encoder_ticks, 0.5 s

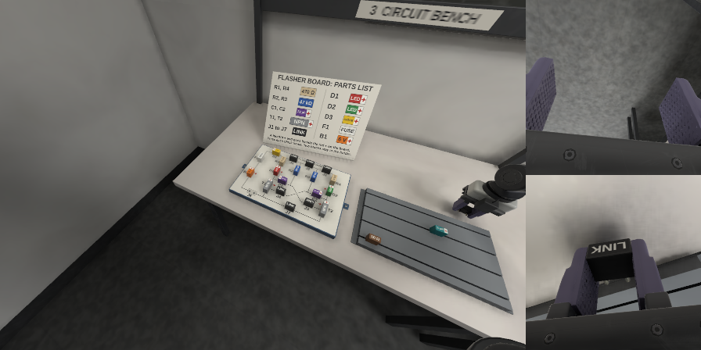R joints 65 111 -92 85 102 -66 -142, 189 -768 15, 0 0 -100, -92 -39 0, 32. L joints 116 62 -100 85 101 -104 64, 526 452 264, 0 0 -100, 64 -77 0, 94. Torso joints 230. Base. Head -25 52. Camera 228 -32 553, 56 -26 -79, -42 -91 0
2789,3316,1006,3014,3206,1295,434,32,3370,2753,907,3020,3198,868,2771,94,230,0,0,2048,1764,2638

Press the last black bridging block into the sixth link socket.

2785,3316,1012,3010,3209,1291,426,0,3370,2753,907,3020,3198,868,2770,94,230,0,0,2048,1764,2638
